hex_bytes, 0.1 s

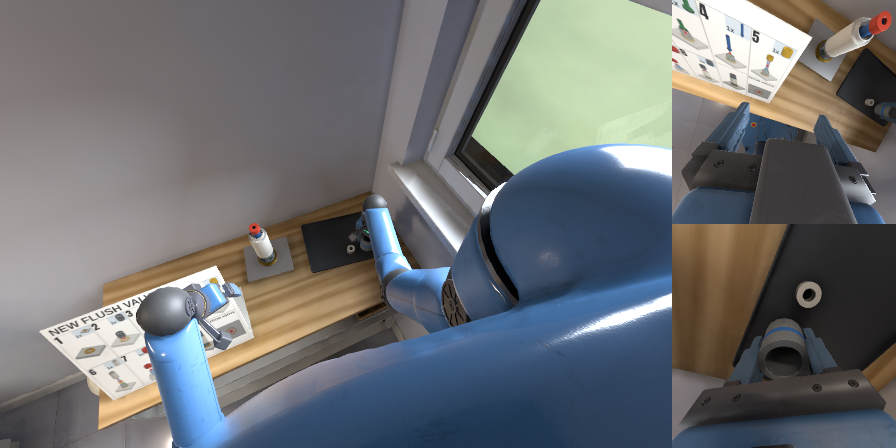R 122 902 516, 0 100 0, -80 0 60, 53. L -285 641 195, -8 94 34, 81 -14 57, 94. Base. Camera 949, 0 83 55, 100 0 0

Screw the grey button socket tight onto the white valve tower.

8348517087FD7FD743794800800800800800800000800800800
